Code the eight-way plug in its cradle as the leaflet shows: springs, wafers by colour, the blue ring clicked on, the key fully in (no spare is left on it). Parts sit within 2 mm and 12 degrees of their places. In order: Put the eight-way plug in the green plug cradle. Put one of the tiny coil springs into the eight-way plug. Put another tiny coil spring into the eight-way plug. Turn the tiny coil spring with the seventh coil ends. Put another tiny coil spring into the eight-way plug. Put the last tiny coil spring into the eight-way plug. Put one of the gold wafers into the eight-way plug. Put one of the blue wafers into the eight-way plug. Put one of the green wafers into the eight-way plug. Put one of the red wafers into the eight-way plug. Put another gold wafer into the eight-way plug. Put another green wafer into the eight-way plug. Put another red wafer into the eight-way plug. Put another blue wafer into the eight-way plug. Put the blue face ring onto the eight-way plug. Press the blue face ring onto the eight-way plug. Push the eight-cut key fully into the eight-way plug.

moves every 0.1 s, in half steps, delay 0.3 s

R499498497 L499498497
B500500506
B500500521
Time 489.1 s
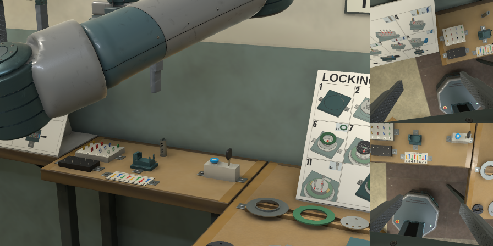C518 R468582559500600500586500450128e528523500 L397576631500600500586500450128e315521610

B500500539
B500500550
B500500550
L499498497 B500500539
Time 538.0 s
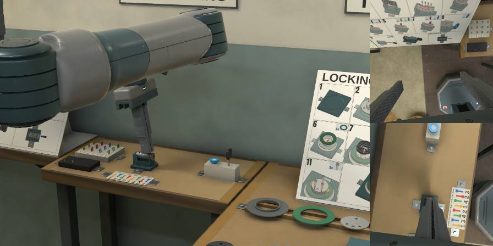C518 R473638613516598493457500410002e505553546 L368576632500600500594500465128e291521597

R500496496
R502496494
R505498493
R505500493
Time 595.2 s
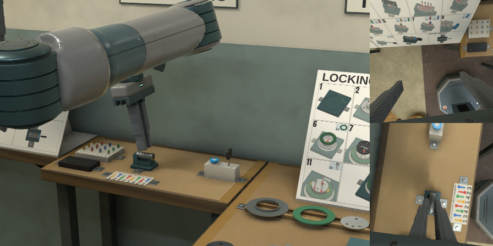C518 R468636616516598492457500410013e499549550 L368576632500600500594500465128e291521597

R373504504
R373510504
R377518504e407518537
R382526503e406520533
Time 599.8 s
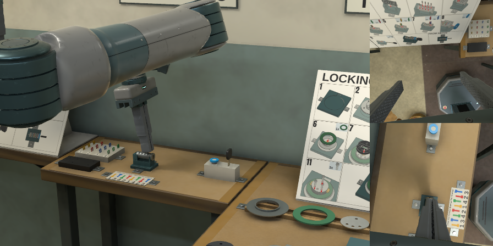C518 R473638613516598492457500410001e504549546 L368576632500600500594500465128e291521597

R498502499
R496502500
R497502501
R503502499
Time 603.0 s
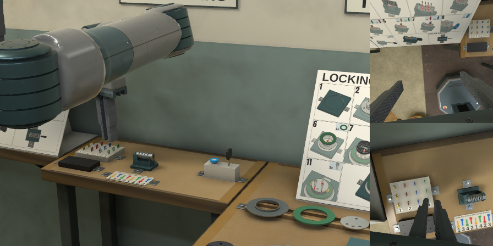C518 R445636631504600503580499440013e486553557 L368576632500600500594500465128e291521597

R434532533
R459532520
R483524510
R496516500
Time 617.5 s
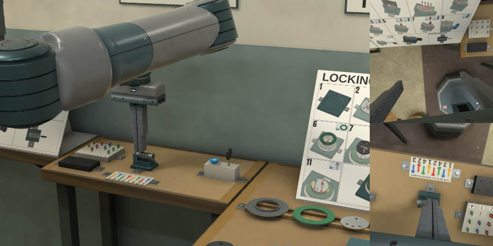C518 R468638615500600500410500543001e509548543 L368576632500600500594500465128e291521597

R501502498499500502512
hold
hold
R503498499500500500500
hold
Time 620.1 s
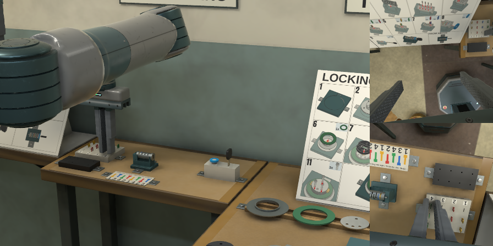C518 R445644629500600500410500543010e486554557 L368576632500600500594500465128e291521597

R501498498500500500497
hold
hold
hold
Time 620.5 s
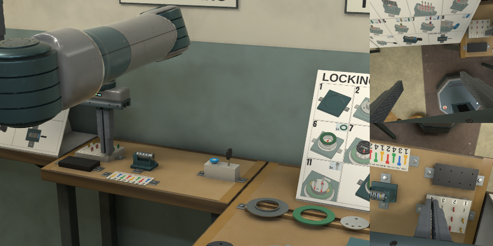C518 R446644629500600500410500543001e486554557 L368576632500600500594500465128e291521597

R501488498
R503478497
R510460491
R525448482
R551444465
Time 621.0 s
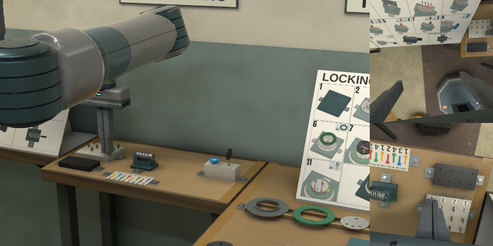C518 R446643630500600500410500543001e486553557 L368576632500600500594500465128e291521597

R581450449
R599468437
R605484433
R589506442
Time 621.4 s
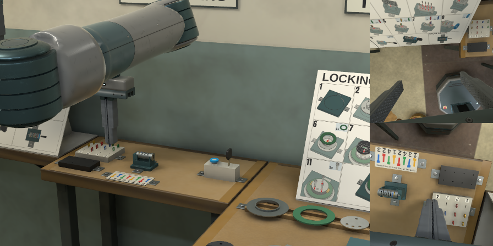C518 R452635625500600500410500543001e494547553 L368576632500600500594500465128e291521597

R566518456
R537518474
hold
hold
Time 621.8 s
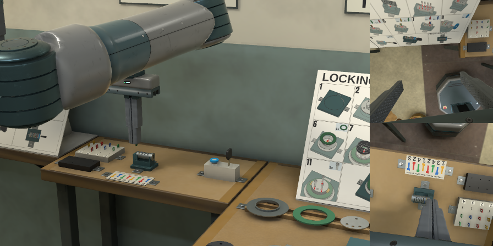C518 R468634616500600500410500543001e508546543 L368576632500600500594500465128e291521597

hold
hold
R502502496
R502506496
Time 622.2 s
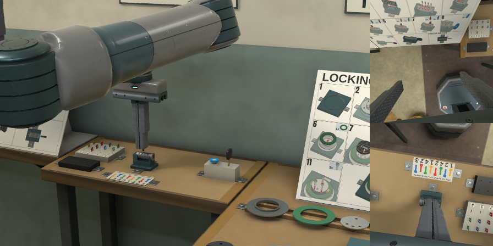C518 R470636614500600500410500543001e510547542 L368576632500600500594500465128e291521597

hold
R499504497
R496502498
R494502500
hold
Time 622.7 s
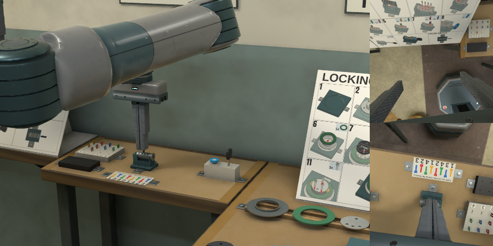C518 R470637614500600500410500543001e510547542 L368576632500600500594500465128e291521597

R494502500
R496502498
R501502498
hold
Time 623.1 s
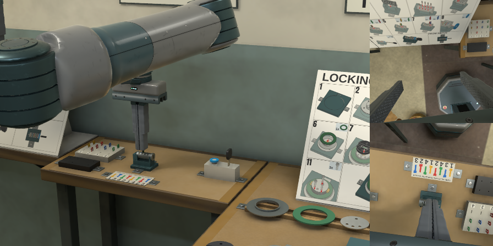C518 R469637614500600500410500543001e509547542 L368576632500600500594500465128e291521597

hold
hold
R503498499503500499500
R502498501
R502500501504500500500
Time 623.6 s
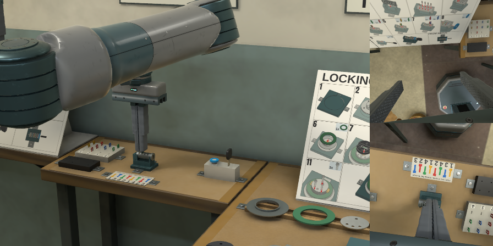C518 R469637614500600500410500543001e509547542 L368576632500600500594500465128e291521597

R502502501503500499500
R502504501e493500506
R503506499
hold
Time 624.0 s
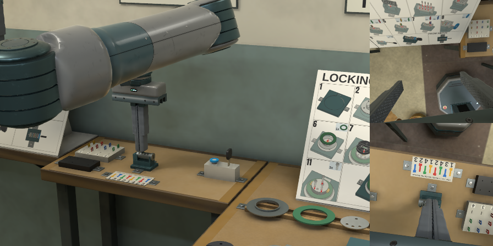C518 R469638615500600501410500543001e510547542 L368576632500600500594500465128e291521597

hold
hold
hold
R501500498
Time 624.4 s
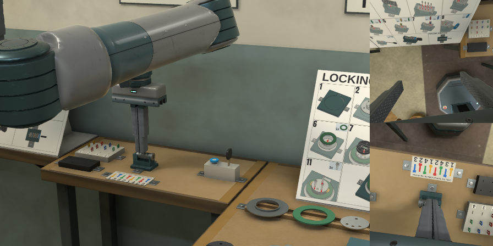C518 R469638615501600501410500543001e509547542 L368576632500600500594500465128e291521597

R500502496502500501512
hold
hold
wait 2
R501492498
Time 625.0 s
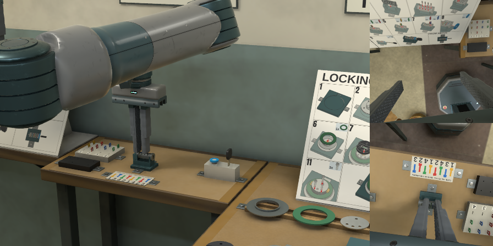C518 R469639614500600502410499543013e510547542 L368576632500600500594500465128e291521597

R498486499
R481480509
R456478523
R428482539498500499500
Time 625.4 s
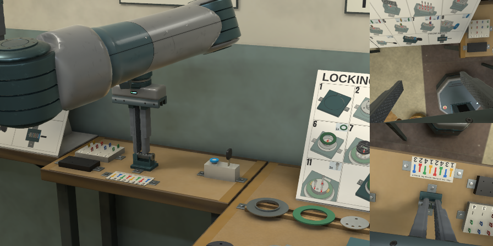C518 R469638614500600502410499543013e510547542 L368576632500600500594500465128e291521597

R405488552
R394496558
R391502559499500502500
R394510558499500502500
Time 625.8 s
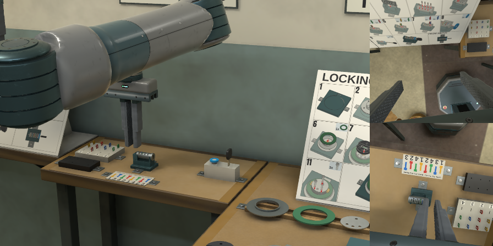C518 R460635620500600501410500543013e501546548 L368576632500600500594500465128e291521597

R399518556
R416528546
R440534531
R467530517
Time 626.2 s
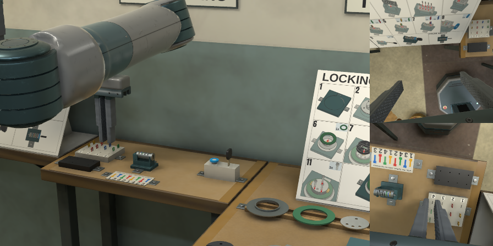C518 R442637631500600500410500543013e484550558 L368576632500600500594500465128e291521597

R487524505
R498514499
R501510498
hold
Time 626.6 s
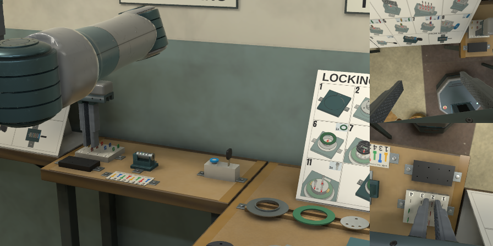C518 R434642635500600500410500543013e474555562 L368576632500600500594500465128e291521597

hold
hold
R502498496500500500497
hold
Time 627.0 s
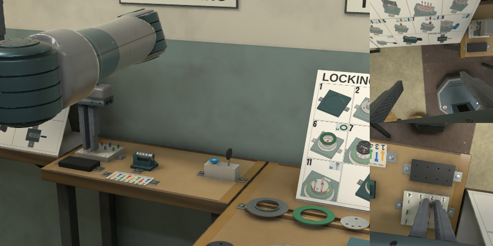C518 R434644635500600500410500543013e474556562 L368576632500600500594500465128e291521597

R502498496500500500497
hold
R501498498500500500497
hold
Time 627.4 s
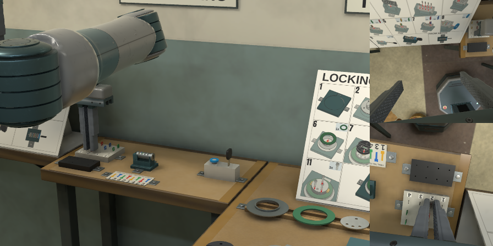C518 R434644635500600500410500543003e474556562 L368576632500600500594500465128e291521597

hold
hold
R502488496
R502480496
R504470495500492500500
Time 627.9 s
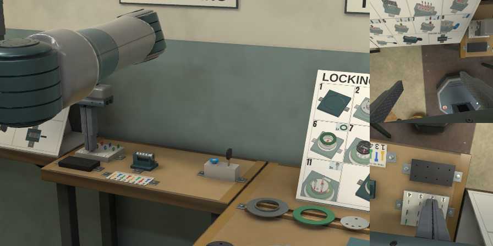C518 R434644635500600500410500543001e474556562 L368576632500600500594500465128e291521597

R509468493500480500500
R518466488500456500500
R527468483500432500500
R537472478500406500500
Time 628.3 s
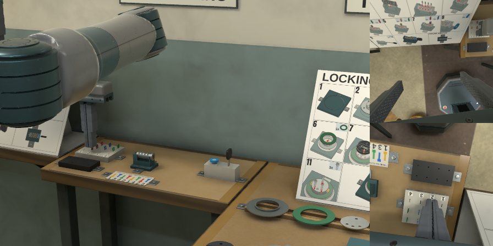C518 R434640635500600500408500539001e475554562 L368576632500600500594500465128e291521597

R545474475500390500500
R550478473500380500500
R553480472500376500500e548490479
R555484473500374500500
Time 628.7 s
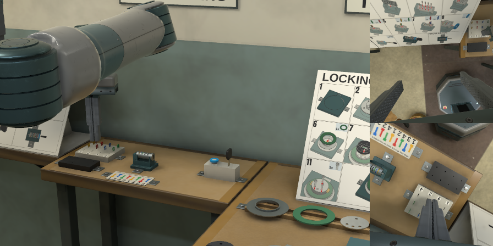C518 R439636632500600500400500493001e482551559 L368576632500600500594500465128e291521597

R555486473500374500500
R555490473500374500500
R553492472497374501500
R552494474497374501500
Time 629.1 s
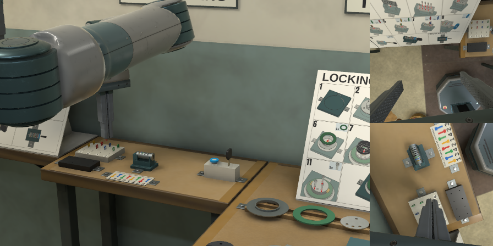C518 R448633628500600501430501429001e491549555 L368576632500600500594500465128e291520597

R552496474498374499500
R552498474500374500500
R550500473500374500500
R550502473500376500500
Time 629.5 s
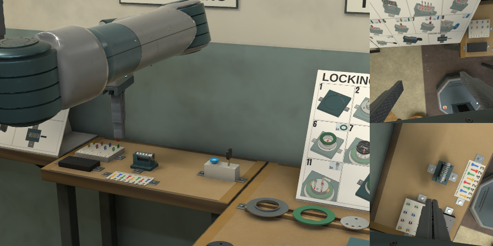C518 R457632624500600500495500400001e498550550 L368576632500600500594500465128e291520597

R547502474500378500500
R542504476500392500500
R537506478500408500500e522504483
R529512482500436500500
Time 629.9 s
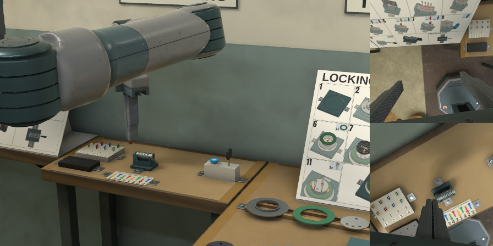C518 R465633620500600500562500421001e505551545 L368576632500600500594500465128e291520597

R525514482500462500500
R516512487
R509506493500494500500
hold
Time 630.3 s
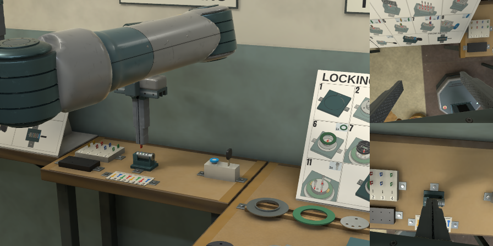C518 R470635617500600500589500454001e510552542 L368576632500600500594500465128e291521597

hold
hold
hold
hold
R501502498
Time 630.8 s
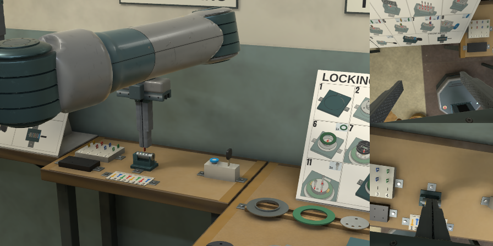C518 R472636616500600500590500457001e510552541 L368576632500600500594500465128e291521597

R501506498
R501506498
R499504497
R498502499
R496502500
R496502500500498500500
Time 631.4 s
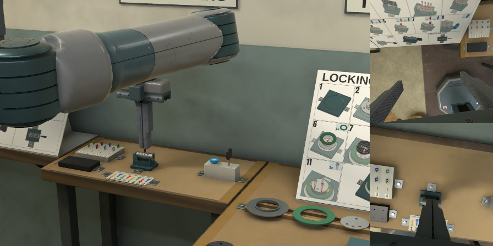C518 R472636616500600500590500457001e510553542 L368576632500600500594500465128e291521597

R496502500
hold
R499498497
hold
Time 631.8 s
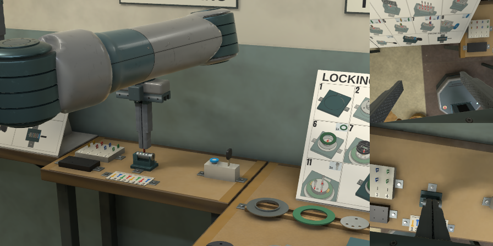C518 R471637617500600500590500457001e510553542 L368576632500600500594500465128e291521597

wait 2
R500498496
R499498493497500501500
R499502493
R499504493
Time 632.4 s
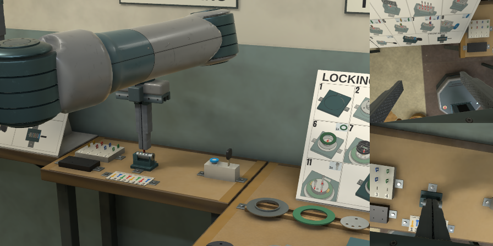C518 R471637617500600500591500458001e510553542 L368576632500600500594500465128e291521597

R498506495
R500506496
hold
hold
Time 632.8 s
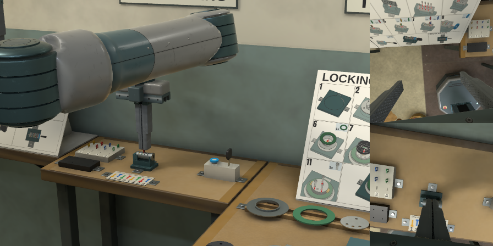C518 R471637616500600499591500458001e510553542 L368576632500600500594500465128e291521597

hold
R501500498494500504500
R501494498489500506500
R501490498484500508500
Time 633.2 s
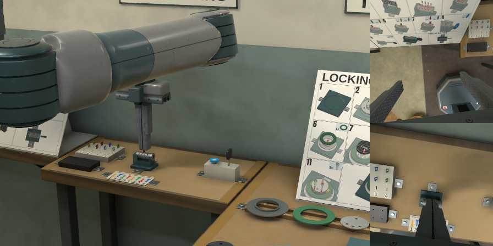C518 R471638616500600499591500457001e510554542 L368576632500600500594500465128e291521597

R501492498482500508500
R501498498484500507500
R501502498
R499504497
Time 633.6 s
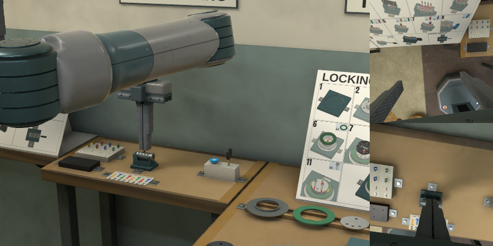C518 R471637617496600492590500457001e507555545 L368576632500600500594500465128e291521597

R499504497
hold
hold
hold
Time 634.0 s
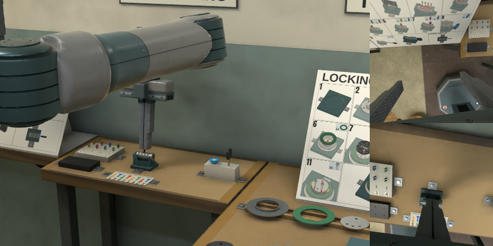C518 R471637617494599487590500457001e505556546 L368576632500600500594500465128e291521597

R501502498
R501500498
hold
R501494498
R501496498
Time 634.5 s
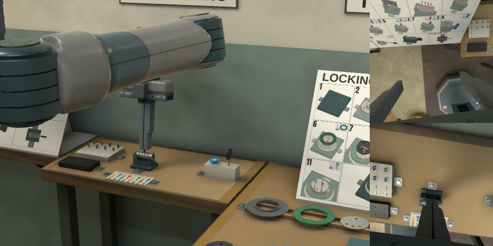C518 R471638617494599487590500457001e504556546 L368576632500600500594500465128e291521597

hold
R501500498
R501502498
hold
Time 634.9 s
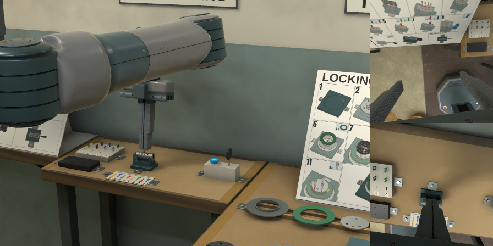C518 R471638617494599487591500457001e504556546 L368576632500600500594500465128e291521597

hold
R500500496
R500498496
R500498496497500501500
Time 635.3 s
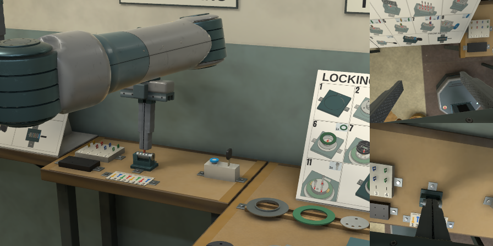C518 R471638617494599487590500457001e504556546 L368576632500600500594500465128e291521597

R500498496494500504500
R500498496491500505500
R499498497490500504500
R499500497
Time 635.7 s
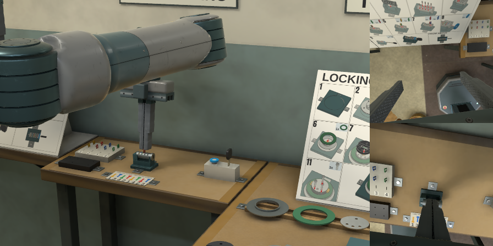C518 R471638617494599486591500457001e504556547 L368576632500600500594500465128e291521597

R499502497
hold
hold
hold
